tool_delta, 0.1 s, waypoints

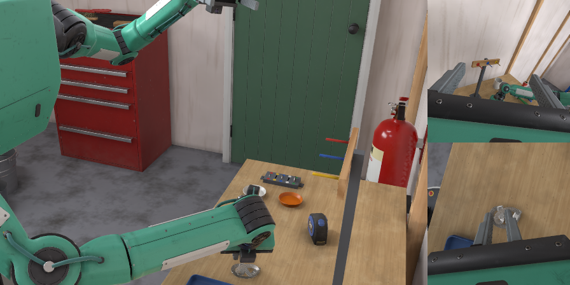R 71 686 822, -2 85 53, 100 0 4, 21. L 48 177 1127, 42 7 -90, -89 -15 -43, 110. Camera 1563, 0 44 90, 100 -1 0

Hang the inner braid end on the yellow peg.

R502501508499501500500 L500501500500500500500
